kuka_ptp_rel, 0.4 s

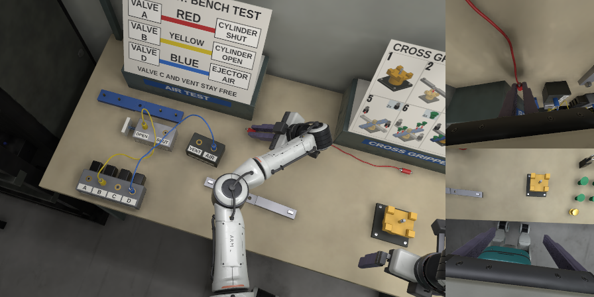R joints 128 23 -85 107 -50 97 -91, 302 -46 1118, 0 0 -100, 0 -100 0, 128. L joints 85 28 -94 65 49 -105 -57, 603 390 893, 8 70 -71, -100 4 -7, 15. Torso joints 317. Base. Camera 130 309 2024, 31 13 -94, 39 -92 1

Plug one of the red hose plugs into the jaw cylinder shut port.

R: PTP_REL {A1 -0.26, A2 0.06, A3 -0.20, A4 0.41, A5 -0.28, A6 -0.37, A7 0.11}
L: PTP_REL {A1 4.05, A2 7.79, A3 6.46, A4 9.16, A5 -1.62, A6 -6.33, A7 29.30}
L: GRIP(0.3)
SET_torso({t1 3.1})
